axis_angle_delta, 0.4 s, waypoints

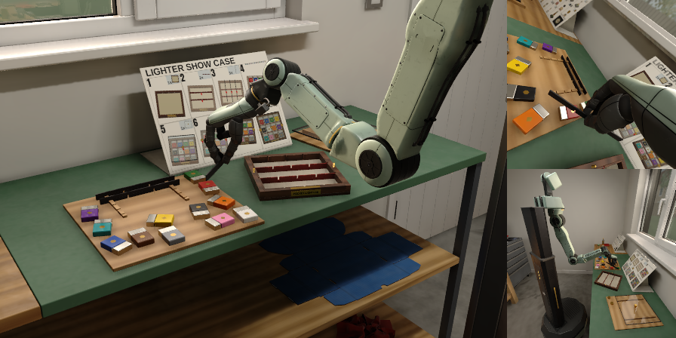R 516 -347 89, 8 -4 -100, 97 -23 9, 0, tips 19 48 149, 31 65 149, 8 65 150, -14 51 68. Base. Camera 339 965 629, 7 -91 -40, -100 -8 1

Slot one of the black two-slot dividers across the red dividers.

position: -9.7 -4.8 -1.0; rotation: -0.01 0.00 1.00 21.5; thumb: 0.1 1.3 -0.5; index: -0.1 -0.6 -0.2; middle: 0.1 -0.5 -0.2; ring: 0.0 0.1 -0.1
base: 0.0 0.0 0.0
